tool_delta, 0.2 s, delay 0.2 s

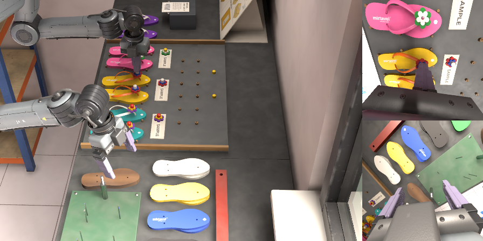R -181 1075 983, 24 97 -5, -49 8 -87, 94. L -178 1197 1552, 0 100 0, 98 0 -21, 0. Base. Camera 2080, -1 69 73, 100 1 0

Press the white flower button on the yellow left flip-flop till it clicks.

R500501500500500500500 L499497516500500500501 B500500500
